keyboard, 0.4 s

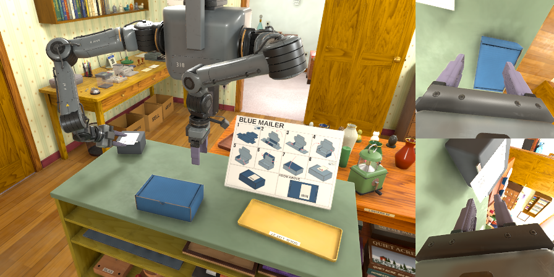R -389 658 1197, 60 52 61, 2 -77 64, 36. L -25 556 904, 0 100 0, -30 0 -95, 75. Base. Camera 763, 0 47 88, 100 -1 0

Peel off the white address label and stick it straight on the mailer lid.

R> d1 f14 w18 x36
